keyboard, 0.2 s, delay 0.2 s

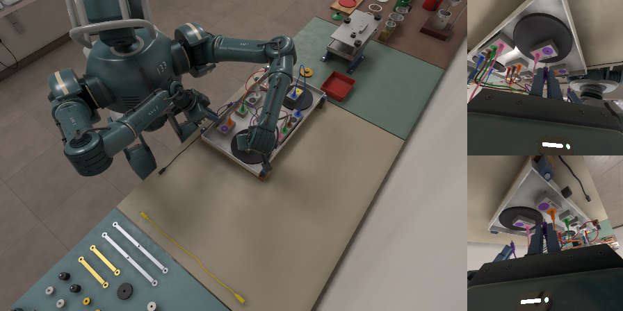R -72 780 633, 56 81 18, -32 1 95, 9. L 57 779 535, -8 81 58, -99 1 -15, 9. Base. Camera 924, 0 86 52, 100 0 0

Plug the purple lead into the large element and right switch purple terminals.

R> d12 f14 w5 x9 L> a1 f15 w12 x9
